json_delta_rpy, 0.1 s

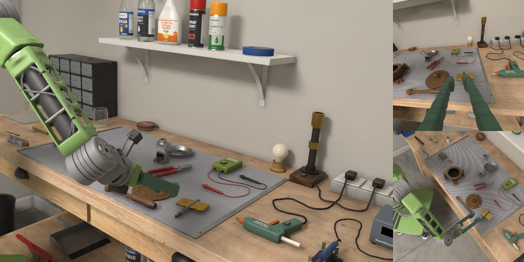R 797 -163 98, 49 71 -50, 82 -57 0, 28. Camera 756 -1140 549, 12 95 -28, 99 -11 5

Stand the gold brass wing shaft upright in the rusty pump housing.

{"arm": {"position": {"x": 8.4, "y": -2.2, "z": -9.6}, "rotation": {"roll": -0.4, "pitch": 0.6, "yaw": -0.1}}}
